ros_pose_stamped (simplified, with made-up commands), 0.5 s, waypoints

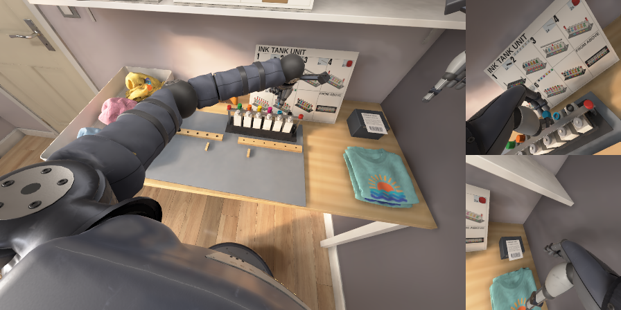R 701 -260 342, 0 0 -100, 89 -46 0, 96, tips 15 -12 123, 21 106 124, 4 106 125, -13 107 122, -28 104 102. L 699 116 160, -1 0 -100, -96 -28 1, 9, tips 15 -35 124, 24 -60 125, 6 -59 126, -11 -43 56, -22 -42 51. Base. Head 27 56. Camera 114 31 619, 50 25 -83, 46 -89 0
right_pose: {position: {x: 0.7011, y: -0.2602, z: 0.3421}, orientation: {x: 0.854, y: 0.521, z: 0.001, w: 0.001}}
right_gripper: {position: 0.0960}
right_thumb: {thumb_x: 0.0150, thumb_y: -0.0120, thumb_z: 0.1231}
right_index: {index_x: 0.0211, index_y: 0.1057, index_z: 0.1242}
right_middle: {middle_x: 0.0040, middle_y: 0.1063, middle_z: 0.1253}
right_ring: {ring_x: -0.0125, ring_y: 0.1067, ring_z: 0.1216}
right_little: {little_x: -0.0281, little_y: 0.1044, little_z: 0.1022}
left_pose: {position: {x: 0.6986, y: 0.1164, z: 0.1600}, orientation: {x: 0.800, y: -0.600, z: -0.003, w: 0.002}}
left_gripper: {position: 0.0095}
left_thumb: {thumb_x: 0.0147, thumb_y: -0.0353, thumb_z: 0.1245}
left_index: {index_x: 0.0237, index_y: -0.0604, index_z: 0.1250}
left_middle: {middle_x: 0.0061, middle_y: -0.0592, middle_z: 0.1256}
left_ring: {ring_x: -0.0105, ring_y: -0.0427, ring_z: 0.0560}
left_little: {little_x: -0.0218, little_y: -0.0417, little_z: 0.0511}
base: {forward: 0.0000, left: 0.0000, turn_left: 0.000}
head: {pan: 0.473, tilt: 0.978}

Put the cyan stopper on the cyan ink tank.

right_pose: {position: {x: 0.7007, y: -0.2596, z: 0.3422}, orientation: {x: 0.852, y: 0.524, z: 0.000, w: 0.002}}
left_pose: {position: {x: 0.7037, y: 0.1107, z: 0.1405}, orientation: {x: 0.800, y: -0.600, z: -0.001, w: 0.001}}
left_gripper: {position: 0.0000}
left_thumb: {thumb_x: 0.0150, thumb_y: -0.0471, thumb_z: 0.1206}
left_index: {index_x: 0.0226, index_y: -0.0550, index_z: 0.1233}
left_middle: {middle_x: 0.0063, middle_y: -0.0533, middle_z: 0.1234}
left_ring: {ring_x: -0.0108, ring_y: -0.0430, ring_z: 0.0556}
left_little: {little_x: -0.0214, little_y: -0.0417, little_z: 0.0511}
base: {forward: -0.0004, left: 0.0000, turn_left: 0.000}
head: {pan: 0.469, tilt: 0.976}
